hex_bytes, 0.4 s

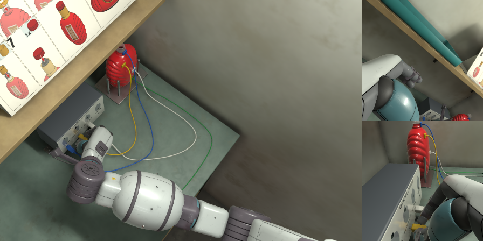R -151 1231 453, -42 83 36, 65 0 76, 1, tips 23 43 153, 25 72 155, 9 56 79. L -224 917 25, 45 27 85, 89 -11 -43, 119, tips 21 13 152, 30 -130 154, 6 -130 154. Camera 2073, 11 91 39, 99 -12 0

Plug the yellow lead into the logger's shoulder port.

74480479E800800800FB47F67AB80F7F986881A800800800800800801800800800000800800800800800800800800800
